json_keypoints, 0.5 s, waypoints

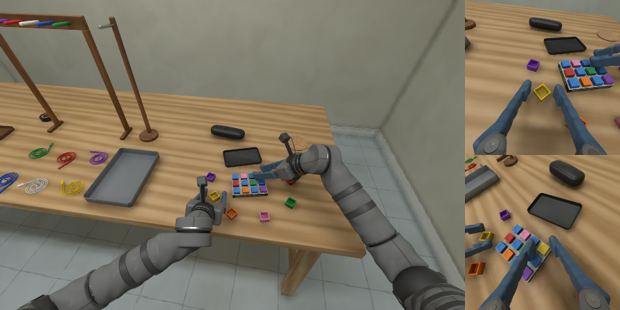R 626 -98 39, 43 58 -69, 76 -65 -7, 31. L 535 66 24, 82 -9 -57, -16 -98 -7, 51. Camera 102 1 631, 72 1 -69, 1 -100 0
{"right": {"points": [574.3, -167.6, 122.1, 606.8, -81.9, 40.6, 645.2, -115.0, 36.9]}, "left": {"points": [436.9, 77.6, 93.0, 529.0, 31.5, 22.0, 540.4, 101.1, 26.8]}}

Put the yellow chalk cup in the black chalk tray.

{"right": {"points": [575.2, -167.5, 118.7, 611.5, -86.2, 36.0, 640.5, -110.6, 33.4]}, "left": {"points": [436.9, 77.7, 93.0, 532.2, 51.3, 23.4, 537.2, 81.5, 25.5]}}
